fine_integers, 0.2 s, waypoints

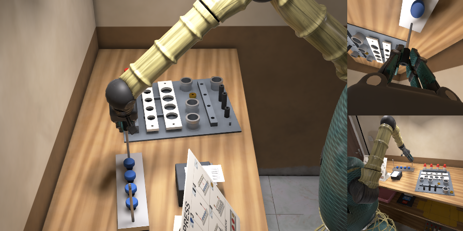R 806 46 173, 25 -49 -84, 88 47 -1, 18. Base. Camera 200 1129 1088, 31 -75 -59, -93 -37 -2
80557,4619,17262,13400,22481,-4120,1787,0,0,0

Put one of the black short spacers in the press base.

80641,4492,14642,13384,22455,-4118,33,14,2,2
